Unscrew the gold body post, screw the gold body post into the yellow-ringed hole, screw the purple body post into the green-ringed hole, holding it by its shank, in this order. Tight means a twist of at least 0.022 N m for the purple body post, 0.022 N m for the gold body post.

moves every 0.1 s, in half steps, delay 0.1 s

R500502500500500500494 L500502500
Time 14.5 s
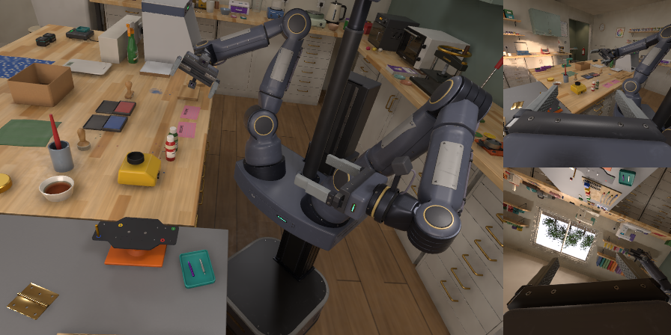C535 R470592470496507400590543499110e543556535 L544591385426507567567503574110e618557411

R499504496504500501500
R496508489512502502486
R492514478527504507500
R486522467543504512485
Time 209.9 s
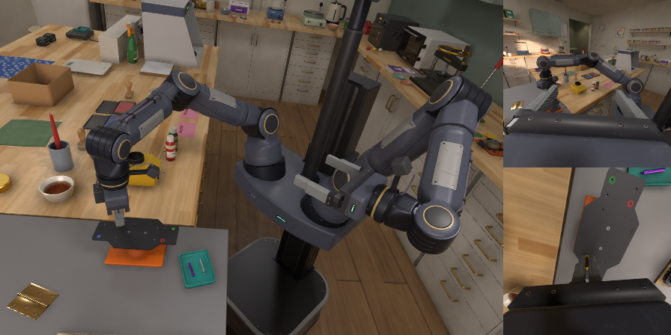C535 R438658395500600500531500405005e461597470 L544591385426507566567503574110e618557411

R502500502500620500500
R502500502500618500500
R502500502500618500500
R502500502500618500500
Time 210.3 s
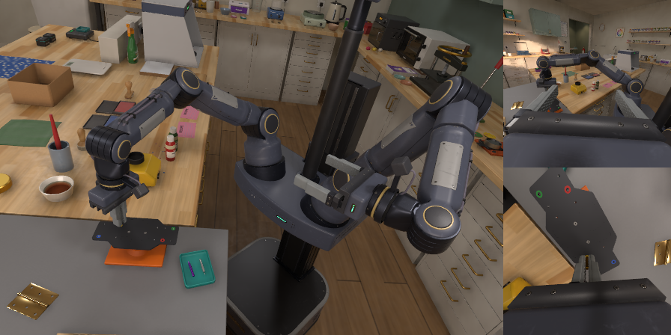C535 R438658395500600500446500416005e463595470 L544591385426507566567503574110e618557411

R502502502500620500500e507492495
R502502502500618500500
R502500502500618498500
R502500502500618498500
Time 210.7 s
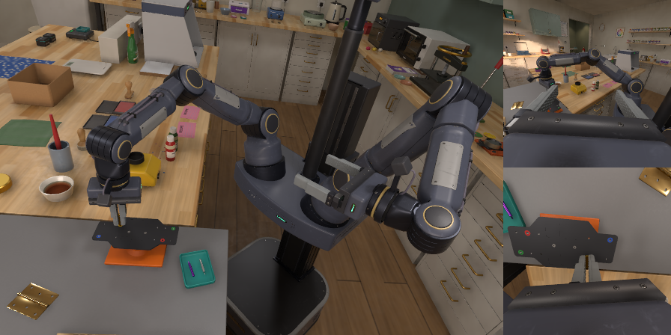C535 R438658395499600500402499478005e465592469 L544591385426507566567503574110e618557411

R502500502500618500500
R502500502500620500500
R502502502500620500500e509492496
R502502502500618500500
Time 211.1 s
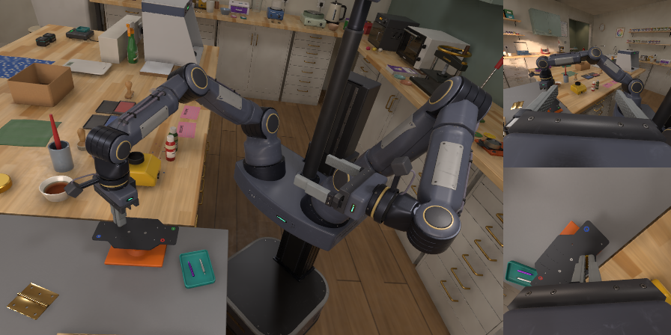C535 R438658395500600500429500571005e468590467 L544591385426507566567503574110e618557411

R502500502500618500500
R502500502500618500500
R502500502500618500500
R502500500500618500500
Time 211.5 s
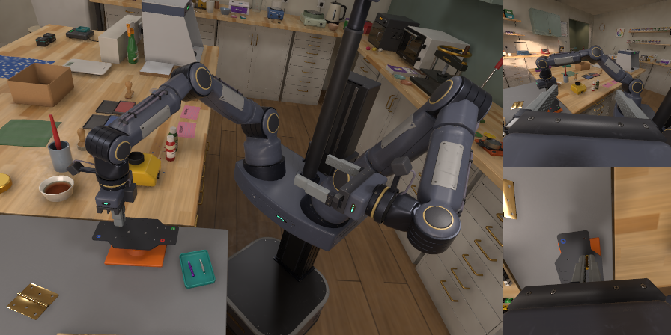C535 R438658395500600500500500600005e471588466 L544591385426507566567503574110e618557411

R502502500500618500500e511494494
R502502502500618500500
R500502502498620500500
R502500502500618500500
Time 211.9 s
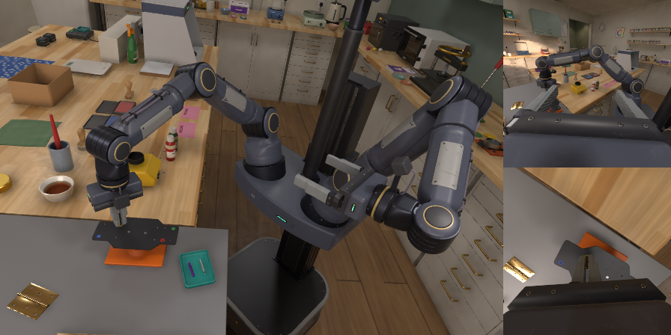C535 R438658395500600500584500554005e474586464 L544591385426507566567503574110e618557411

R502500502500614500500
R502500502500594500500
R502502502500568500510
R502502502500538500500
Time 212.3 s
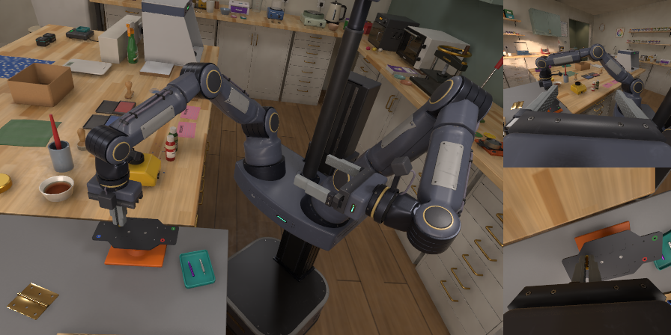C535 R438658395500600500597500476005e477584462 L544591385426507566567503574110e618557411

hold
hold
hold
hold
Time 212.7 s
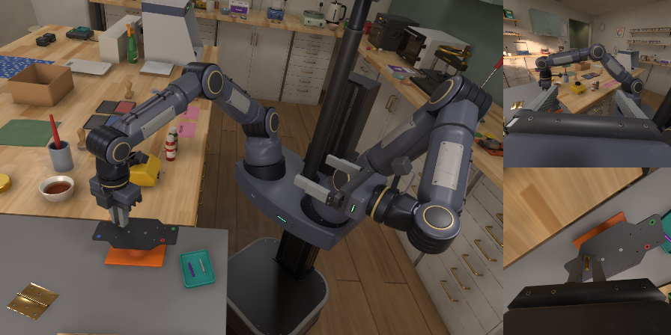C535 R438658396500600500592500460015e478584461 L544591385426507566567503574110e618557411

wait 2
R500492500500500500506
R500484502500500500512
R501474504
R502464509500500500517
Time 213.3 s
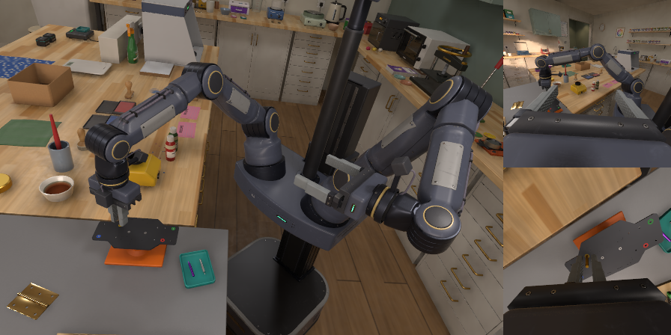C535 R438657395500600500592500460015e478584461 L544591385426507566567503574110e618557411

R504456521
R507456538500500500506
R510460559
R512464577500500500505e509446573
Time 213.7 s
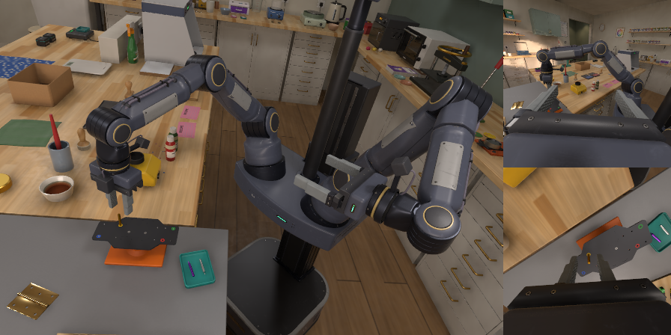C535 R439648400500600500592500460037e480579465 L544591385426507567567503574110e618557411

R514470590
R515474596500500500505
R515474598
R516474601500500500505
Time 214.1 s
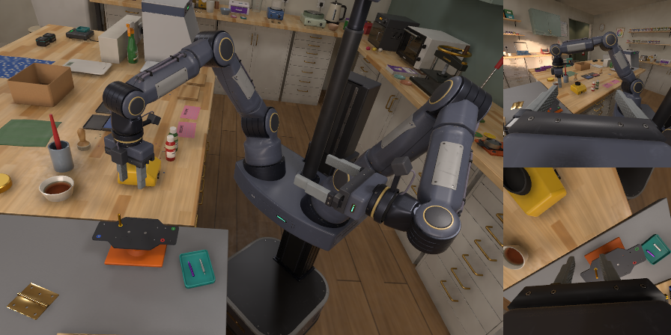C535 R441642415500600500592500460046e483567483 L544591385426507567567503574110e618557411

R516474601
R515474598502500498504
R514474600
R516474603500500500504
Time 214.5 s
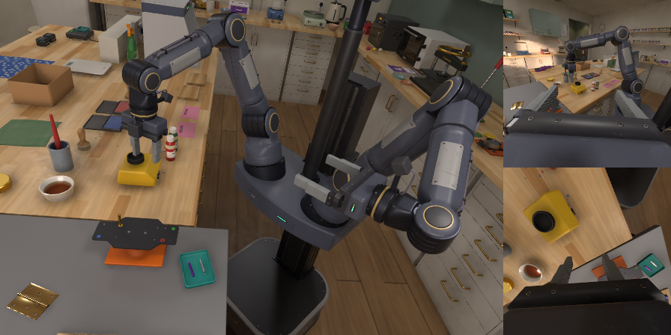C535 R445636437500600499592500460056e490559501 L544591385426507567567503574110e618557411

R516474599
R515474596
R513478584
R510484569
